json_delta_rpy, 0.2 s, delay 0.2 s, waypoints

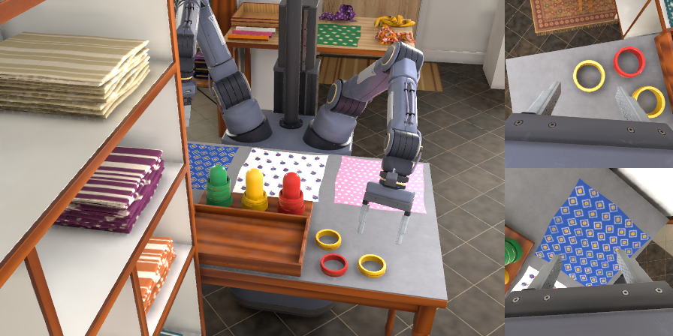R 347 -295 182, 9 -11 -99, -77 -64 0, 84. L 677 321 85, 48 -13 -87, -26 -97 0, 84. Base. Camera 1716 233 940, -82 -18 -55, -20 98 -2

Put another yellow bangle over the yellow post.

{"right": {"position": {"x": 0.5, "y": -0.5, "z": 0.2}, "rotation": {"roll": 0.1, "pitch": 0.0, "yaw": 0.0}}, "left": {"position": {"x": 20.4, "y": -6.6, "z": -38.0}, "rotation": {"roll": 0.0, "pitch": -0.1, "yaw": 0.0}}, "base": {"forward": 0.3, "left": 0.4, "turn_left": 0.0}}
